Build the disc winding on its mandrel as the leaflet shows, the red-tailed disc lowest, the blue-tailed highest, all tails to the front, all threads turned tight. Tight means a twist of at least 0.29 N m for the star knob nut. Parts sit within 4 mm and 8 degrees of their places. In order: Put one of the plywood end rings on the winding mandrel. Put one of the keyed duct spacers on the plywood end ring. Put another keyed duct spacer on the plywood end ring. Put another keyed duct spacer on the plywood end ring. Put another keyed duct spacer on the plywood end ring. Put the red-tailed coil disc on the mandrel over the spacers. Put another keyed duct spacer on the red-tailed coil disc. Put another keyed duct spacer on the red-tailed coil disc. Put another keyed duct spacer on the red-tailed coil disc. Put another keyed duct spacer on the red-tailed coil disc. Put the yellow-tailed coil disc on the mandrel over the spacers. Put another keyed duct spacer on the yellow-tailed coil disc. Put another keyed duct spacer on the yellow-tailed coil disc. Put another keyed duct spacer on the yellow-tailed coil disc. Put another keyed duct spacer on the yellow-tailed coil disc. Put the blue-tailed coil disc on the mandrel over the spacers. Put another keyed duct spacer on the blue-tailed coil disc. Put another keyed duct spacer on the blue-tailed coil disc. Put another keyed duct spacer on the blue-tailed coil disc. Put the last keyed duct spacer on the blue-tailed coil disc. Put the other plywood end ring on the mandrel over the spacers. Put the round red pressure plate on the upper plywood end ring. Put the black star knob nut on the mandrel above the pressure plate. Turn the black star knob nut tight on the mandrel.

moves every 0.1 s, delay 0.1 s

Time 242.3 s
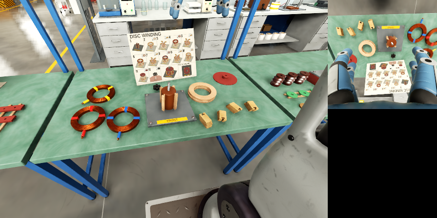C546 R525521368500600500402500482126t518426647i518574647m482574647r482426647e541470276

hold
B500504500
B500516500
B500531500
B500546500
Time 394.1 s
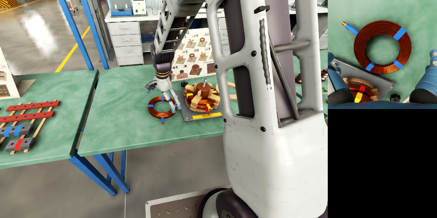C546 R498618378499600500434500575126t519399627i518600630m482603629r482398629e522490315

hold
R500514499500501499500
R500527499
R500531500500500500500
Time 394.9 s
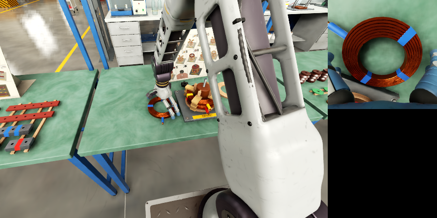C546 R498630378500600500434500575126t519399627i518600630m482603629r482398629e519495322

hold
Rt500502501i500498501m500498501r500502501
Rt500505505i500494504m500494504r500506504
Rt500508508i500491506m500490506r500510506
Rt500510509i500489507m500489507r500511507
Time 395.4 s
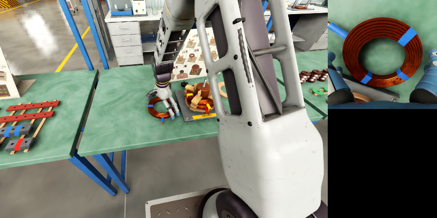C546 R498630378500600500434500575126t519403631i518595633m482597632r482404633e519495321

Rt500511509i500489508m500488508r500512508
Rt500512507i500491506m500489507r500511507
Rt500512507i500490506m500490507r500511507
Rt500512507i500497502
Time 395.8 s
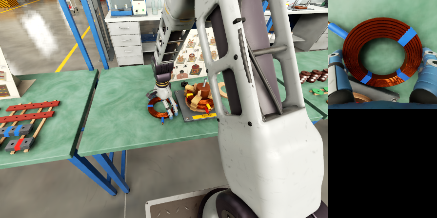C546 R498630378500600500434500575126t519415640i518586640m482586639r482415640e519495321

Rt500511505i500478509m500480508r500519508
Rt500525507i500456511m500458511r500540510
Rt500537508i500437509m500439509r500558508
Rr500558508
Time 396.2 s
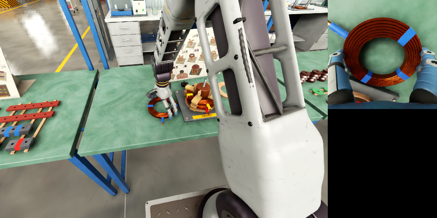C546 R498630378500600500434500575126t519418641i518582641m482583641r482417641e519495321

Rt499537509i500441508m500443508
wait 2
R501495500
R501488500
R503477501
R505467502501499500500
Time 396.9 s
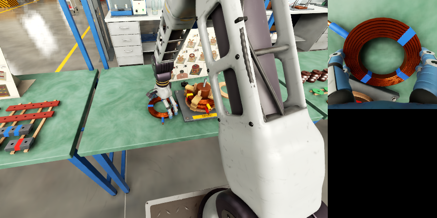C546 R498628377500600500434500575126t519418641i518582641m482583641r482418641e520493319

R510456503
R515453503500498500500
R522451504500498500500
R527454504500497500500
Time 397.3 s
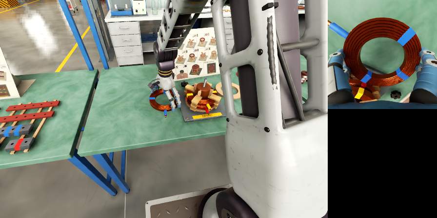C546 R503612379500600500432499573126t519418641i518582641m482583641r482418641e526486311

R531454505500497500500
R532456505500497499500
R534458506500497499500
R536461506499497500500
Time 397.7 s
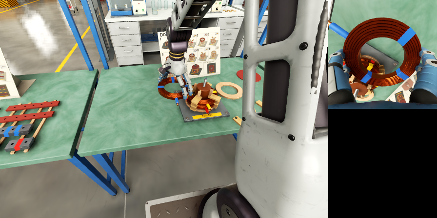C546 R516595380500600501429499571126t519418641i518582641m482583641r482418641e534480303

R540468507499498500500
R544476507500498500500
R548490507500497499500
R548503507500497499500
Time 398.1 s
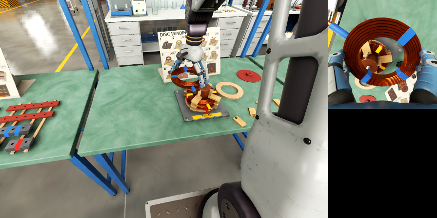C546 R532585383499600501426499568126t519418641i518582641m482583641r482418641e541478300

R540517506500497500500
R530524504500498500500
R519526503
R512521501500499499500
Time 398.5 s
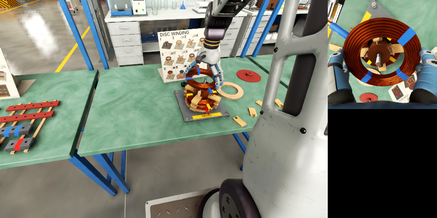C546 R548593386499600500424499565126t519418641i518582641m482583641r482418641e546481306

R505510500
R501501500
hold
hold
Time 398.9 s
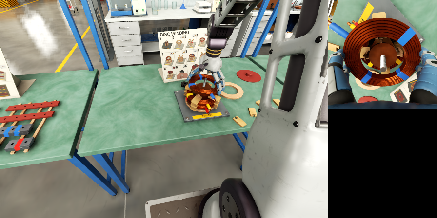C546 R550598386500600500423500564126t519418641i518582641m482583641r482418641e547482308

R499497500
R499498501
R499499500
R500499500
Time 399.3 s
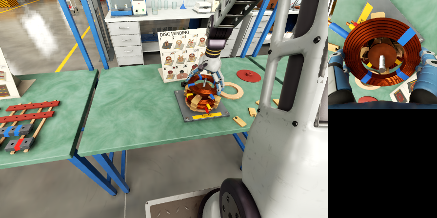C546 R550599386500600500423500564126t519418641i518582641m482583641r482418641e547483309

R500501499
R500503500
R500510500i501442508m501444508r501558508
R500515500
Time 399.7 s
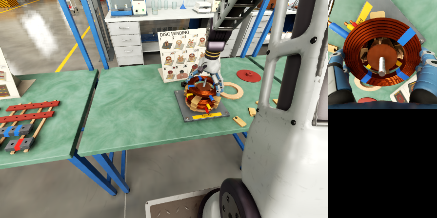C546 R550602387500600500423500564126t519418641i518582641m482583641r482418641e547484311

R500517499
R500512499
R500506500
hold
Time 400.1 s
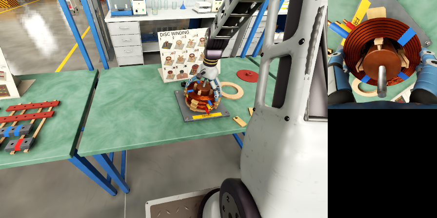C546 R550609386500600500423500564126t519418641i518582641m482583641r482418641e547486314

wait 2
R500503500t499519507i500471509m500472509r500529509
Rt501500500i500500501m500500501r500500501
Rt500499500i500501500m500501500r500499500
hold
R500501499t499500500i500499500m500499500r500501500
R500500499i500499500m500500499r500501500
Rt500497497i500503497m500503497r500497497
R500498500t500491492i500509493m500509493r500491493
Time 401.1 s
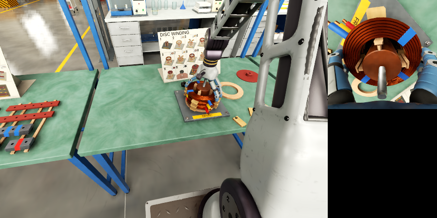C546 R550609386500600500423500564126t519414639i518586639m482586639r482414639e547486314

R500489500t500488490i500514490m500514491r500486491
R500479500t499493494i500509494m500509494r500491494
R500473500t499498498i500503498m500503498r500497498
R500473500t500501501m500499501r500502501
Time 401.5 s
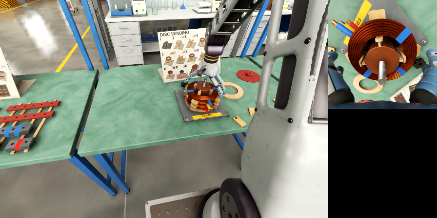C546 R550602386500600501423499564126t518404631i518595633m482596633r482404632e547484310

R500482500
hold
R500500500i500501500
hold
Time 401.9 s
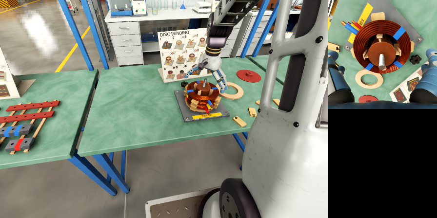C546 R550597386500600500423500564126t519405632i518596633m482596633r482405633e546482308

hold
Rt500503503i500496502m500497502r500503502
Rt500510508i500490507m500490507r500509507
Rt500516512i500483511m500483511r500516511
Rt500518511i500482511m500481511r500518511
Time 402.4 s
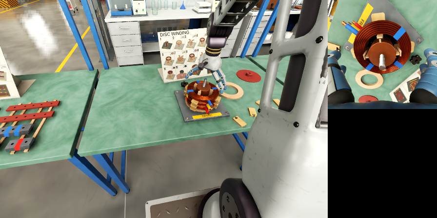C546 R550597386500600500423500564126t519414639i518588639m482588639r482412639e546482308

Rt500512508i500486508m500486508r500514508
hold
hold
hold
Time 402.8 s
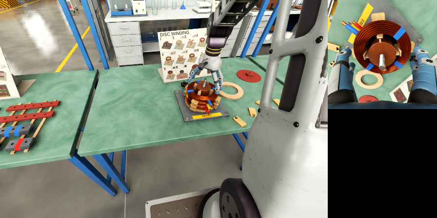C546 R550597386500600500423500564126t519425647i518574646m482574646r482425646e546482308

R506487500500502500500t500502499i500498500m500498500r500503500
R514474500500507500500t500506499i500494500m500494500r500506500
R530469500500516500500t500509500i500491500m500491500r500509500
R545476500499525500500t500510500i500490500m500490500r500510500
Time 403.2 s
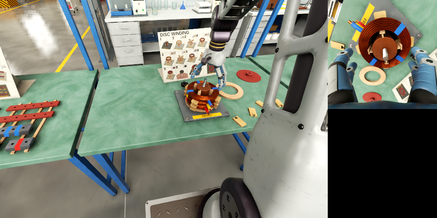C546 R555589386500600501431499572120t519432647i518568647m482568647r482432647e549480305

R556492500499532500500t500510500i500490500m500490500r500510500
R559509500500535500500t500508500i500489500m500490500r500510500
R559521500500537500500t500506500i500489500m500489500r500511500
R559522499500538499500t500505500i500489500m500489500r500512500
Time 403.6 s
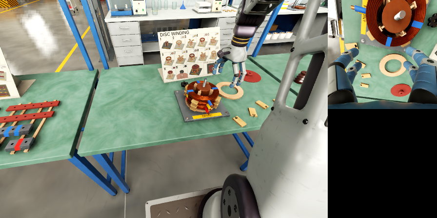C546 R579590386499600500472500596096t519443647i518555647m482556647r482444647e558483307

R559524500500539499500t500506500i500489500m500489500r500512500
R559523500500540499500t500507500i500488495m500489496r500512495
R559523500500541500500t500508500i500488491m500488492r500512491
R559523499500541500500t500508500i500489487m500489488r500511487
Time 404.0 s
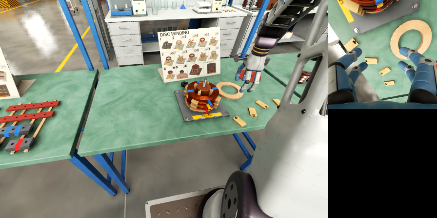C546 R603600387499600500529501596073t519451647i518540643m482541643r482460643e571489313

R559524499500540499500t500508496i500491488m500490487r500509488
R558524500500540499500t500509492i500497493m500497493r500503493
R558523500500540499500t500509489i500497496m500497495r500503496
R559523499500539499500t500509488r500501499
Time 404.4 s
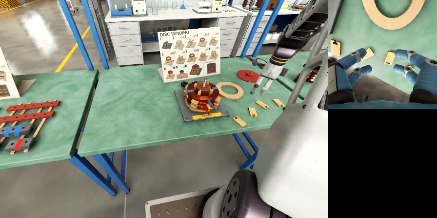C546 R627609387499600500576501565054t519462640i518532631m482533632r482468631e585499318

R558523499500536499500t500503494
R556522500500534499500t500502496m500499500
R550520500500529499500t500502498
R542519500500524499500t500503500i500498500m500498500r500502500
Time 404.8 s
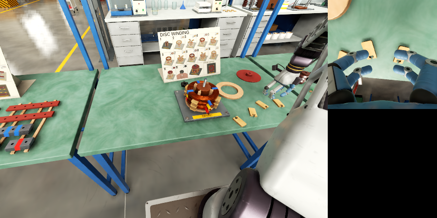C546 R650618386499600499598501522048t519467632i518531630m482531631r482469631e599512322

R532517500500518499500t500504501i500492498m500492498r500508498
R522515500500513500500t500501499i500500501m500500499r500500499
R511509500501507500500i500502500m500502500r500498500
R504504500i500504501m500504501
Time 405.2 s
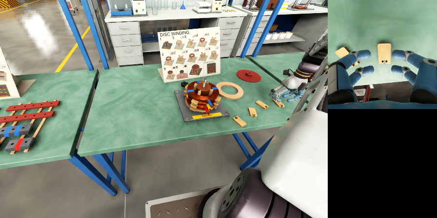C546 R660624386499600500600501502043t519470631i518528630m482528630r482472630e605520323

hold
hold
R500508500500498499500
R501517501500496499500
R501520501
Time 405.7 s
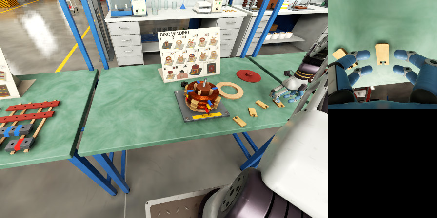C546 R660626386500600500600500503045t519469631i518530631m482530630r482470630e605522324

R501515501
R500508500
hold
hold
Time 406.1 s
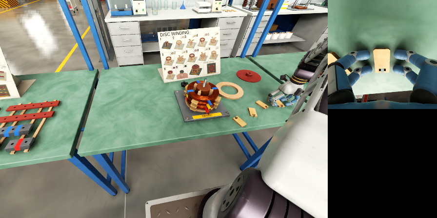C546 R661632387500600500600500505045t519469631i518530630m482530630r482470630e606524325

hold
R500501500
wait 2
Rt500501500i500497500m500497500r500503500
Rt500505500i500493500m500493500r500507500
Rt500508500i500490500m500490500r500510500
Rt500511500i500490500m500490500r500510500
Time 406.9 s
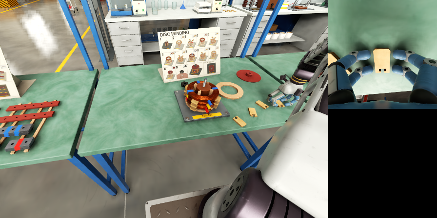C546 R661632387500600500600500505035t519474631i518525630m482525630r482475630e606524325

Ri500495500m500495500r500505500
R500501500t500499500i500499500m500499500r500501500
Rt500499498i500493497m500493497r500507497
Rt500503496i500486493m500486493r500513493
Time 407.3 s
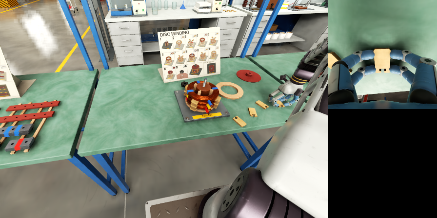C546 R661632387500600500600500505029t519476631i518522631m482522631r482478631e606524325

Rt500508495i500483491m500483491r500517491
Ri500486493
Rm500485493
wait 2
R494492501
R485484502500501500500
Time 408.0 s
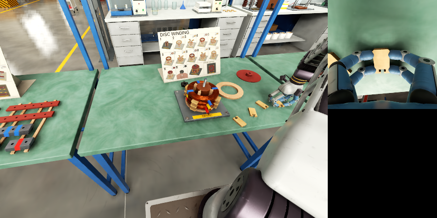C546 R660632387500600500600500505027t519477629i518519629m482520630r482478630e606523325

R470479504500504499500
R456480506499507500500
R445480508499509500500
R441480508500510500500
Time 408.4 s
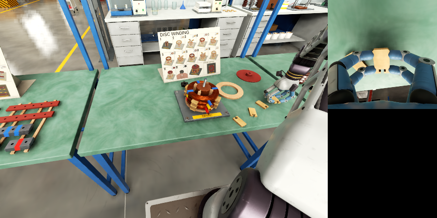C546 R647624389500600500600500498027t519477629i518519629m482520630r482478630e596512324

R439480508500511500500
R439480507500512501500
R440481508500513501500
R440480508500513500500
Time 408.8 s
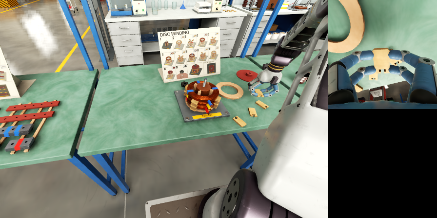C546 R622616391500600500598500482027t519477629i518519629m482520630r482478630e581501322

R439481508500513500500
R439481508500512501500
R440481508500512501500
R440480508500512501500
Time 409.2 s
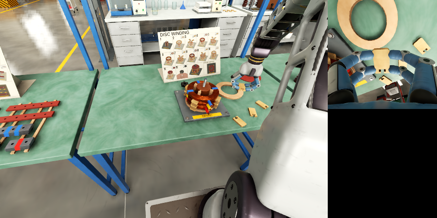C546 R597608395500600500594500465027t519477629i518519629m482520630r482478630e567494320

R440481508500512500500
R442483508500511500500
R447487507500509501500
R455493506500508501500
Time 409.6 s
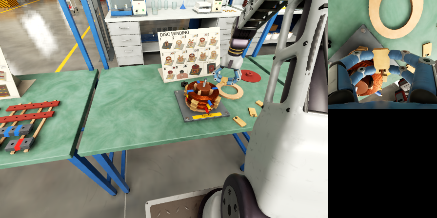C546 R573601398501600500587499450027t519477629i518519629m482520630r482478630e556490318

R466502505500506501500
R476508503500504500500
R488507501
hold
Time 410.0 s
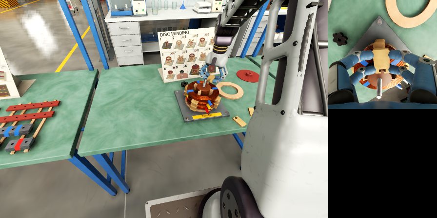C546 R560601399501600500582499443027t519477629i518519629m482520630r482478630e551490319

R500500500500500501500
hold
hold
R501502500500502500500
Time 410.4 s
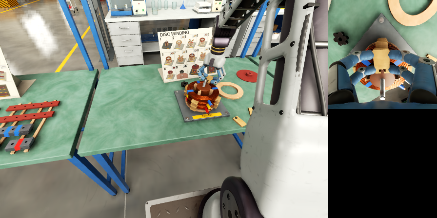C546 R559602399500600500582500443027t519477629i518519629m482520630r482478630e551490320

R501504500500504500500
R500506500
R500507500
R500510500
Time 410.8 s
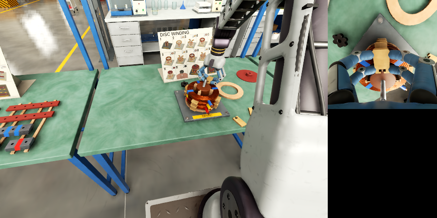C546 R559603399500600500580500440027t519477629i518519629m482520630r482478630e551491320

R500512499
R499509499
hold
hold
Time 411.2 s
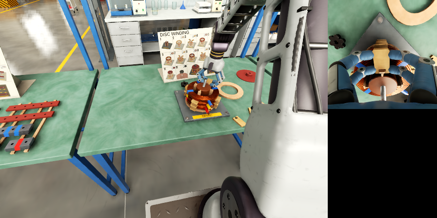C546 R559607399500600500580500440027t519477629i518519629m482520630r482478630e551492322

hold
Rt500504499i500493498m500492497r500509497
R500501500t500499500i500499500m500499500r500501500
Ri500501500m500501500r500499500
R499500500
R499498499t500499500
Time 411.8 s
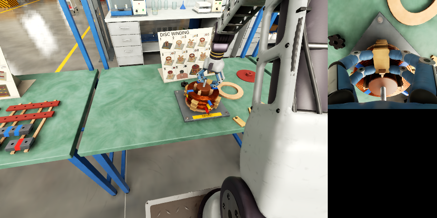C546 R559607399500600500580500440030t519475630i518521630m482522630r482476630e551492322

Ri500501500m500501500r500499500
Rt500495501i500505500m500505500r500495500
Rt500493501i500511500m500510500r500492500
Rt500495500i500509500m500508500
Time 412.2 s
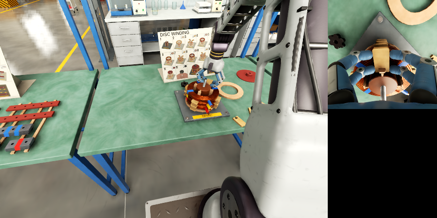C546 R559607399500600500580500440035t519472630i518524630m482525630r482474630e551492322

Rt500498500r500497500
R501497500i500501500m500501500
R503484499t500500502i500498500m500498500r500502500
R509470496500499500500t500503501i500493498m500493498r500506498
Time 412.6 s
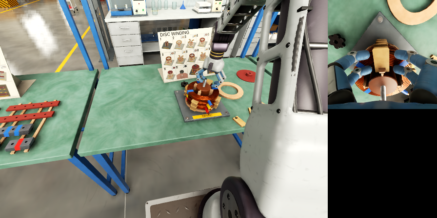C546 R559606399500600500580500440046t519469630i518531630m482531630r482469630e551491320

R527470486500495500500t500500501i500499500m500499500r500501500
R545482475500491500500t500500499i500502501m500502501r500499501
R556498469499488500500
R557511468499487500500
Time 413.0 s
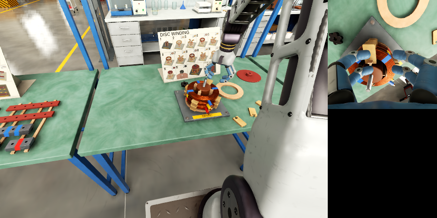C546 R572596392500600500585500448044t519469631i518529630m482529630r482471630e557486312

R556522469500486500500r500499500
R555528469500486500500
R552534471500486499500
R549536472500486499500
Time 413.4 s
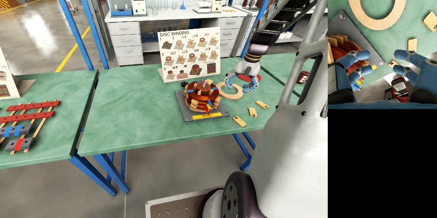C546 R595606380499600500594501465045t519469631i518530631m482531631r482470631e569487310

R543534475500488499500
R538531479500490500500
R528527484499493500500
R519522489500495499500
